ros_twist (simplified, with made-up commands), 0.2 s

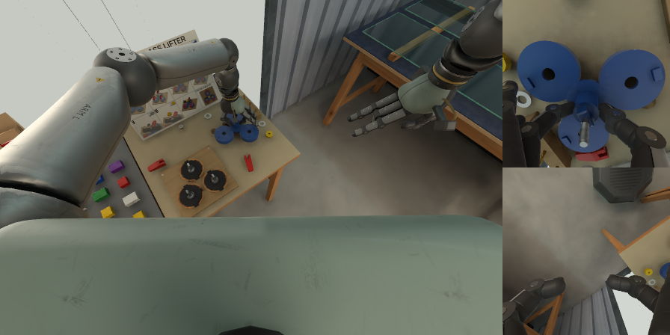R 411 -361 330, 0 0 -100, 0 100 0, 45, tips 0 -32 129, 23 101 131, 0 31 130, -23 101 131. L 640 59 69, 0 -4 -100, -9 100 -4, 23, tips 0 22 144, 23 -86 142, 0 -19 146, -23 -84 142. Base. Camera 118 -3 725, 42 0 -91, -1 -100 0

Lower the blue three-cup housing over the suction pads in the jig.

right_twist: {linear: {x: 0.000, y: 0.000, z: 0.000}, angular: {x: 0.00, y: 0.00, z: 0.00}}
right_gripper: {position: 0.045}
right_thumb: {thumb_x: 0.000, thumb_y: 0.000, thumb_z: 0.000}
right_index: {index_x: 0.000, index_y: 0.000, index_z: 0.000}
right_middle: {middle_x: 0.000, middle_y: 0.000, middle_z: 0.000}
right_ring: {ring_x: 0.000, ring_y: 0.000, ring_z: 0.000}
left_twist: {linear: {x: -0.038, y: -0.022, z: 0.074}, angular: {x: 0.00, y: 0.00, z: -0.55}}
left_gripper: {position: 0.009}
left_thumb: {thumb_x: 0.000, thumb_y: 0.000, thumb_z: 0.000}
left_index: {index_x: 0.000, index_y: 0.000, index_z: 0.000}
left_middle: {middle_x: 0.000, middle_y: 0.000, middle_z: 0.000}
left_ring: {ring_x: 0.000, ring_y: 0.006, ring_z: 0.003}
cmd_vel: {linear: {x: 0.000, y: 0.000}, angular: {z: 0.00}}
